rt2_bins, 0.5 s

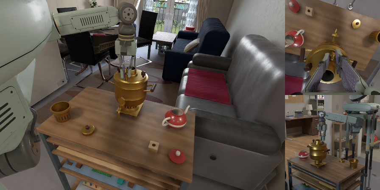R 691 -169 263, 0 0 -100, -4 100 0, 16. Base. Camera 54 -277 583, 83 3 -56, 8 -99 6

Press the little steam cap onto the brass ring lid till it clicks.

0 128 128 126 128 128 128 238 128 128 128
